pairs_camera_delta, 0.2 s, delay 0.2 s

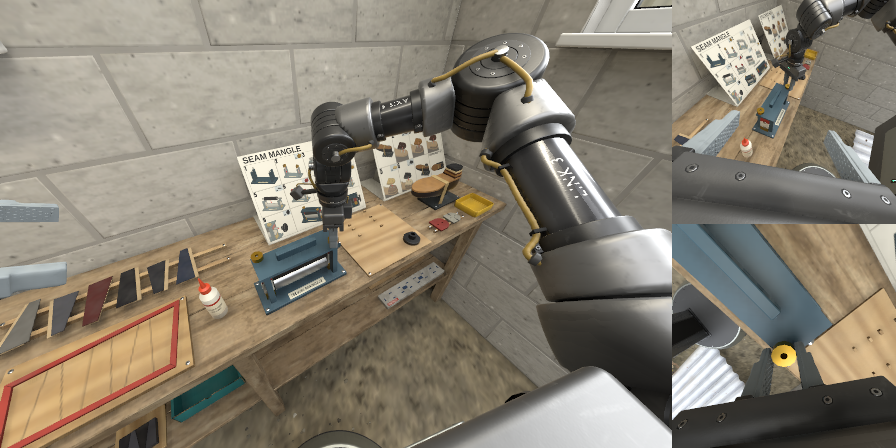R -7 38 594, 1 76 64, -4 -64 76, 29. L -298 16 228, 60 -1 80, 71 48 -52, 110. Base. Head -17 40. Camera 1377, 0 -76 -65

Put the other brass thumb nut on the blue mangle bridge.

R: position x=+0 y=+1 z=+1 rotation rx=+0.7 ry=+39.6 rz=+33.5 grip=-27 | L: position x=+0 y=+0 z=+0 | base forward=+0 left=+0 turn_left=+0.0 | head pan=-0.1 tilt=+0.1
